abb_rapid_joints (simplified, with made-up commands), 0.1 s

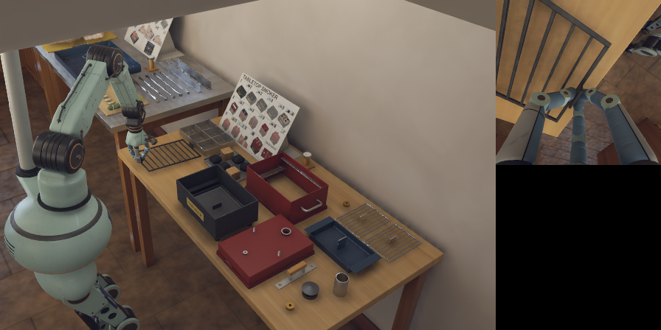R joints -40 55 94 -7 27 -133, 389 350 37, 0 0 -100, -100 1 0, 0, tips 0 -11 146, 5 4 146, -5 4 146. Torso joints 311. Base. Camera -318 -1377 1301, 49 65 -58, 81 -59 2
MoveAbsJ [-40.5,55.3,93.8,-7.2,27.4,-132.8], v10, fine, tool0;
g_MoveTo 0.0;
Set_thumb [0.0,-11.2,145.8];
Set_index [4.7,3.9,145.6];
Set_middle [-5.1,3.8,145.7];
Set_torso [311.3];
Set_base [0.0,0.0,0.0];

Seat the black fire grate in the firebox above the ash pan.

MoveAbsJ [-40.3,51.8,94.4,-6.5,30.3,-133.7], v200, fine, tool0;
g_MoveTo 33.1;
Set_thumb [0.0,14.8,128.3];
Set_index [-25.7,-14.8,116.8];
Set_middle [25.3,-14.8,116.9];
